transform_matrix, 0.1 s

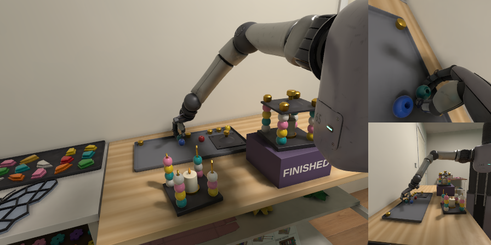R 481 -515 842, 1 0 -100, 73 -68 1, 25, tips 13 20 104, 20 58 105, 6 58 105, -8 34 55. Base. Camera 255 316 1239, 22 -91 -36, -98 -20 -9
matrix: 0.680 0.733 0.005 0.481 0.733 -0.680 -0.002 -0.515 0.002 0.005 -1.000 0.842; gripper: 0.025; thumb: 0.013 0.020 0.104; index: 0.020 0.058 0.105; middle: 0.006 0.058 0.105; ring: -0.008 0.034 0.055
base: 0.000 0.000 0.000

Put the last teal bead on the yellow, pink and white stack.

matrix: 0.680 0.733 0.005 0.481 0.733 -0.680 -0.002 -0.514 0.003 0.005 -1.000 0.861; gripper: 0.020; thumb: 0.013 0.022 0.104; index: 0.020 0.055 0.105; middle: 0.006 0.055 0.105
